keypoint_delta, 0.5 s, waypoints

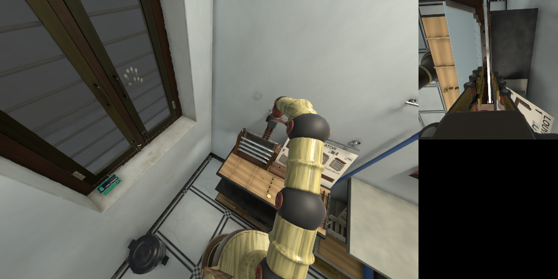R 415 764 663, -1 100 -1, 56 1 83, 20. Base. Camera 1054, 0 77 63, 100 0 0

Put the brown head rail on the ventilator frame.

R480472467476500470524500534 B500500500
